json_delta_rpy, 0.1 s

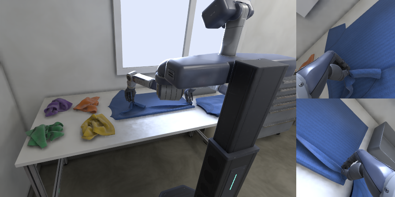R 568 -245 841, -35 0 -94, 94 0 -35, 0, tips 15 37 124, 21 50 126, 6 51 126, -13 47 122, -28 49 109. L 658 224 868, -25 0 -97, -97 0 25, 0, tips 14 -40 124, 22 -50 125, 4 -49 126, -12 -47 122, -28 -49 110. Base. Camera -473 511 1491, 83 -31 -46, -33 -94 4

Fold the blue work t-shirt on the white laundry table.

{"right": {"position": {"x": 2.9, "y": -0.2, "z": -4.0}, "rotation": {"roll": 0.2, "pitch": 1.0, "yaw": 0.0}}, "left": {"position": {"x": 5.7, "y": 0.2, "z": -9.4}, "rotation": {"roll": -0.2, "pitch": 0.4, "yaw": 0.0}}}
